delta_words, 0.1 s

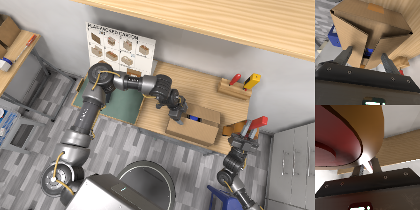R 419 744 176, 28 -57 77, -95 -5 30, 22. L 142 891 259, 43 89 -14, 31 0 95, 85. Base. Camera 1046, 1 94 33, 100 -1 0

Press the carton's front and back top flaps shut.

R left 6 down 8 away 2 tipaway 0 close 22 L left 1 down 20 tipaway 0 open 1 B500500500
